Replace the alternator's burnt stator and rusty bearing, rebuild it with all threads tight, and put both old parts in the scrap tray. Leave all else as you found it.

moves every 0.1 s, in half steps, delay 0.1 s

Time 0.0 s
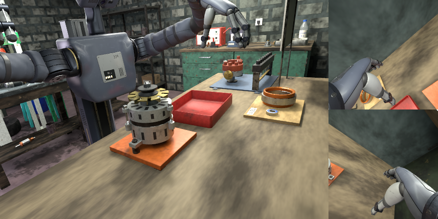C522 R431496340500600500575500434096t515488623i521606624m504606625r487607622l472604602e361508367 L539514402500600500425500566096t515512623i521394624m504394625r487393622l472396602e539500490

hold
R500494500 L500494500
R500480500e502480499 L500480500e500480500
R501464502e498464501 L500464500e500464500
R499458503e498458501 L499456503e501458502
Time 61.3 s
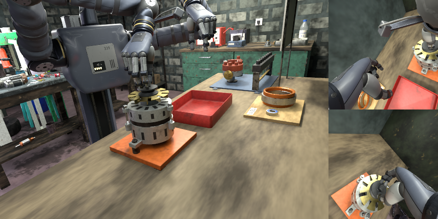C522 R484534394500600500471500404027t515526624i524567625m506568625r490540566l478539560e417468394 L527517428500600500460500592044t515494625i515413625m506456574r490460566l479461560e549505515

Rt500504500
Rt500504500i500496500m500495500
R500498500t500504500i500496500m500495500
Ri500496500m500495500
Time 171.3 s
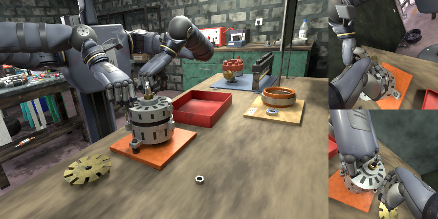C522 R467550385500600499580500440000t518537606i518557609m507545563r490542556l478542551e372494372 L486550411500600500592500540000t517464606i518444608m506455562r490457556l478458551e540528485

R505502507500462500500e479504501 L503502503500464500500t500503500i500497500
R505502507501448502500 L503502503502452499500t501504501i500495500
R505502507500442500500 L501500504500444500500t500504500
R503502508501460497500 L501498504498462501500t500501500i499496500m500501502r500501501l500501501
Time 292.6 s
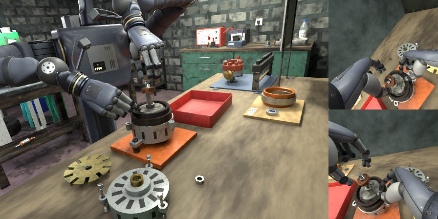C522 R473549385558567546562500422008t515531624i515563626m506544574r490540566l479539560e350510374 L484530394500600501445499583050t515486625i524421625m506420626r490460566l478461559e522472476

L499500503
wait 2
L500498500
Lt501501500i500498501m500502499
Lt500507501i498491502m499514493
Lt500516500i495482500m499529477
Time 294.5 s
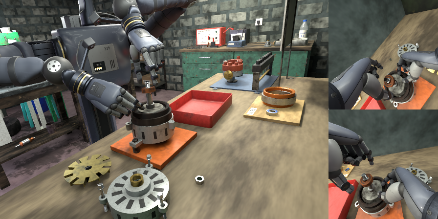C522 R476549387558567547562500422008t515531624i515563626m506544574r490540566l479539560e353511373 L484532394501600498445502583049t515497625i515409626m506457574r490460566l479461559e523473476

R509508507500502500500 L501512502497500497500t501478498i501520499m500500498r500500498l500500499
R505510502 L503512501497502497500t498502499i500497499m500500501r500500501l500500501
R501510502 L503512501497502497500m500500501r500500501l500500501
R501510502 L503510501495500498500t499514499
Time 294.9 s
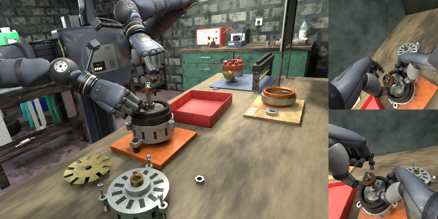C522 R478551389558567546562500421008t515531624i516563626m506544574r490540566l479539560e356513372 L485535394503600496445505584027t515482624i515424625m506456573r490460565l479461559e524474476

R501514502 L501510502
R501518502 L503512501497500499500t501502500i500500499
R501520502t498500500 L504514501497500499500t501497496i500509487
Rt497500500i499500500 L504516499t502490488i501511484
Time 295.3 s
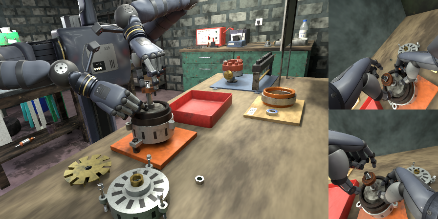C522 R478551389559566546562499421007t517531624i516563626m506544574r490540566l479539560e355513372 L485537394505600493445508583047t514496623i515411624m507456574r490460566l479461560e524475476

L504520499t502487488i501507494e497502497
Rt496499500i498500500 L502520499t500485495i501509500m500500498r500500498l500500498
Rt495499500 L501520497t499500495i500500497m499500500r499500500l500499500
L501520497t498503495i500498494m500500501r500500501l500500501
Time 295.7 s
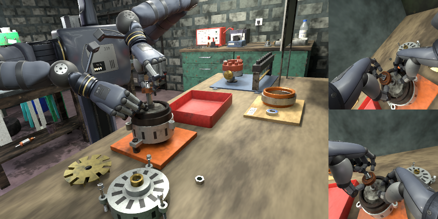C522 R478551389560566546562499421007t517531624i516563626m506544574r490540566l479539560e355514372 L485541395505600493445509583027t516482612i516424613m507456574r490460566l479461559e524475476

Rt495499500 L502520499t500505495m500500501r500500501l500500501
Ri498500499 L502520499
Rt494499500 L502516499
hold
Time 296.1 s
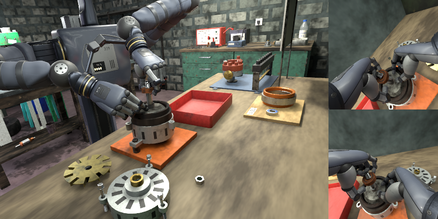C522 R478551389560566546562499421007t517531624i515563625m506544574r490540566l479539560e355514372 L485545395505600492445509583031t515485607i516422607m506456574r490460566l478461560e525477475

hold
Lm500501502
Rt493498500 L499502498505500502500
Ri499499500 L499496496508500505500
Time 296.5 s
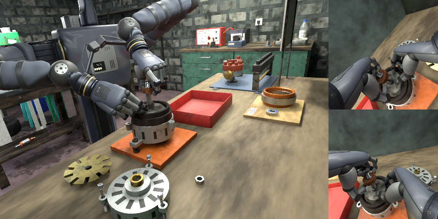C522 R478551389560566546562499421007t517531624i515563625m506544574r490540566l479539560e355514372 L485545395505600493445509583031t516485607i516422607m506456573r490460566l478461560e525478475

L499492496511500507500
Rt492498500 L499490496509500507500
Ri499499501 L499492496506500504500
hold
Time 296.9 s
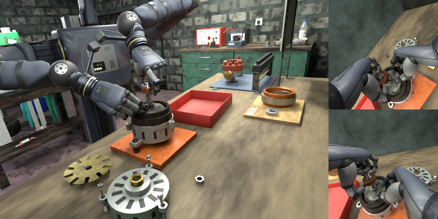C522 R478551389560566546562499421007t516531624i515563625m506544574r490540566l479539560e355514372 L485543394500600499445501584031t516485607i516422607m506457575r490460566l478461560e525478474

Rt491498500
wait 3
Rt491498500 L503502497m499499499
hold
L503502497
R500520500i498501499
Rt490498499
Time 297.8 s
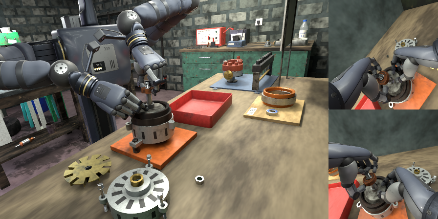C522 R478551389560566546562499421007t516531625i515562626m506544574r490540566l479539560e355514372 L485543394500600500445500584031t516485607i516422607m505456574r490460566l478461560e525478474

hold
Rt490497500 Lt501500501i500499502
R500520500499500503500t490497500 Lt502504508i499493510m501500500
Lt503512514i499484516
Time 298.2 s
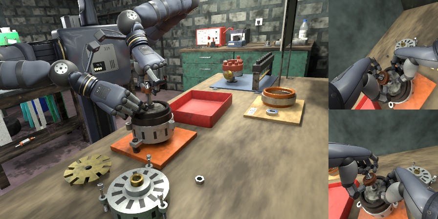C522 R478551389559566546562499421007t516532624i515563625m506544574r490540566l479539560e355514372 L485543394500600500445500584032t516485608i516421609m505456574r490460566l478461560e525478474

Rt489497500 Lt498521514i500479513
Rt489496500 Lt499521508
Li501492500
Lt499506499i500496499
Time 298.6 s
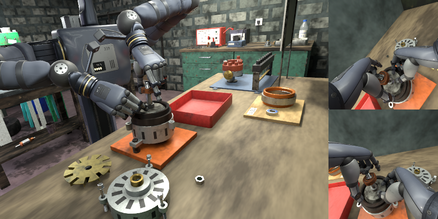C522 R478551389559566546562499422007t516532624i515563625m506544574r490540566l479539560e355514372 L485543394500600500445500584066t516508624i515398625m506456574r490460566l478461560e525478474

Lt499503499m500501500
Rt488496499
hold
Rt488495499 Lt499489502i500512502
Lt500483502i500518502
Lt500484501i500515501
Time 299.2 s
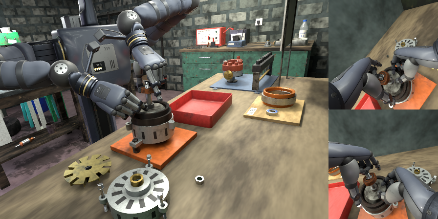C522 R478551389560566546562499421007t516531624i515563625m506544574r490540566l479539560e355514372 L485543394500600500445500584068t515510623i515398624m506457574r490460566l478461560e525478474

Ri498501501 Lt500489500i500511500
Rt487496501 Lt500490500i500510500
Li500507500r500500499
Lt500500499i500501500r500500499
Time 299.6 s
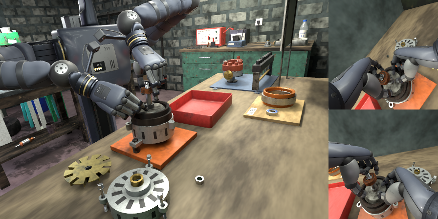C522 R478551389560566546562499421007t515531624i515562626m506544574r490540566l479539560e355514372 L485543394500600500445500584039t515491625i515417626m506457574r490460566l478461560e525478474

Lt500497500i500501500r501500500
Lt500487499i501515498m500500499r500500499l501500499
Rt487494499 Lt502471495i503531493m500500497r500500497l501500497
Lt500501500i500497500m500500499r500500499l501500500
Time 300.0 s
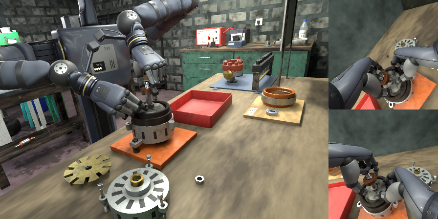C522 R478551389559566546562499422006t515532625i515563626m506544574r490540566l479539560e355514372 L485543394500600500445500584029t515485624i515424625m506457574r490460566l479461559e525478474

Ri499501499 Lt499511501m500500502r500500502l500500501
Rt487494499 Lt498513501i498482502r500500502
Rt487494500 Lt499506500i499494500
Lt500501500i500499500
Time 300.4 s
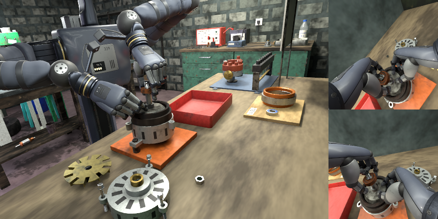C522 R478551389559566546562499421007t515531624i515563625m506544574r490540566l479539560e355514372 L485543394500600500445500584031t515485624i515421625m506457574r490460566l479461559e525478474

Li500502500
Rt486494500
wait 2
Rt486493499 Lt500494500i500506500
Ri500500501 Lt500488500i500512500
Lt500488500i500512500
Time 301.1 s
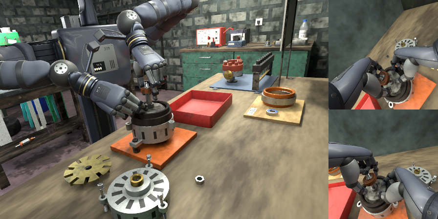C522 R478551389559566546562499421007t516531624i515563625m506544574r490540566l479539560e355514372 L485543394500600500445500584030t515485624i515422625m506457575r490460566l479461559e525478474

Lt500490500i500505500
Lt500500499i500502500m500500499
Ri499501500 Lt501490497i502511497m500500498r500500499l500500499
Rt486493500 Lt503476492i504525491m500500497r500500497l500500497
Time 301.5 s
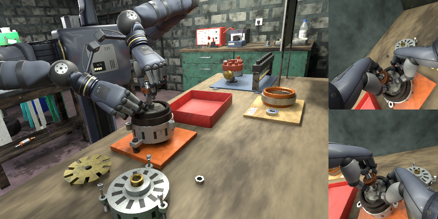C522 R478551389560566546562499421007t515531624i516562626m506544574r490540566l479539560e355514372 L485543394500600500445500584016t515476625i515432625m506457575r490460566l479461559e525478474

Lt504463484i506534483m500500497
Lt505463484m500500497r500500497l501499497
Lt505463484i506530485m500500497r500500497
R500520500t486493501 Li505529486m500500497l501499498
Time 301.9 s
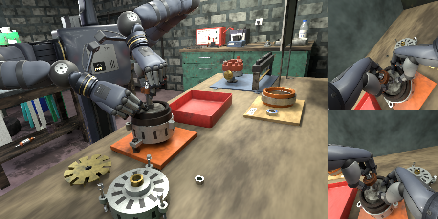C522 R478551389559566546562499421007t515531624i515562626m506544574r490540566l479539560e355514372 L485544394500600500445500584006t513470622i517441622m507457571r490460563l479461556e525478474

Ri499502500 Lm500500497r500500497l500500498
Rt487493501i500501500 Lt508466485i506528486m500500497l500500498
Rt487493500 Lt507471488i504524489m500500497r500499497l500500498
L503490497t507475491i503520493m500500497l500499498
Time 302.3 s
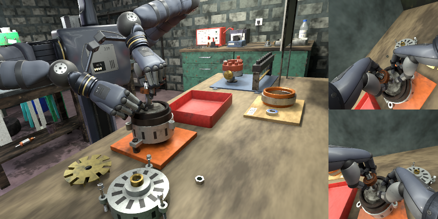C522 R478551389559566546562499421007t515531625i515563626m506544574r490540566l479539560e355513372 L485544394500600499445501584006t512470623i516441623m507457567r491460559l479460554e525478474

L501486497t507478493i503516494
Rt488493500 L501482497t507480494i503515495m500499498r499499499l500499499
L501480497t506484495i502512496l500499499
Rt488493499 Lt502487497i500510497m500499499r499499499
